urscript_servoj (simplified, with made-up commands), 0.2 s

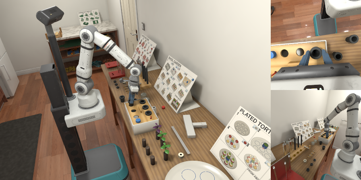R joints 34 13 123 -9 57 -24, 346 -226 126, -26 1 -97, 6 100 0, 42. Torso joints 511. Base. Camera 87 -1404 920, 21 83 -51, 95 -30 -10
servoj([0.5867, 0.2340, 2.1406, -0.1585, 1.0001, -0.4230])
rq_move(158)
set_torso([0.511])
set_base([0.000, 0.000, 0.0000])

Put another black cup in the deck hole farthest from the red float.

servoj([0.5865, 0.2636, 2.1575, -0.1636, 0.9550, -0.4137])
rq_move(180)
set_base([0.000, 0.000, -0.0001])
